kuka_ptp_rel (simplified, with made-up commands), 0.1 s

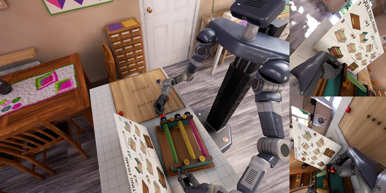R joints 60 16 -71 106 47 -44 90, 536 -47 948, 36 93 4, 78 -27 -57, 0, tips 15 45 122, 23 46 124, 6 46 122, -10 41 57, -22 41 52. L joints 49 63 -61 41 121 -71 18, 637 274 947, -4 -99 -12, -92 -1 40, 0, tips 16 -48 122, 24 -53 126, 5 -45 124, -10 -41 61, -22 -40 56. Torso joints 538. Base. Camera 805 379 1715, -25 -60 -76, -87 49 -10

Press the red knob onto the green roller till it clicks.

R: PTP_REL {A1 0.29, A2 0.02, A3 -0.11, A4 0.01, A5 0.42, A6 -0.16, A7 -0.41}
R: GRIP(0.4)
L: PTP_REL {A1 -0.37, A2 0.26, A3 0.18, A4 -0.82, A5 0.19, A6 -0.46, A7 -0.38}
L: SET_middle({middle_x 0.0, middle_y -1.4, middle_z -0.4})
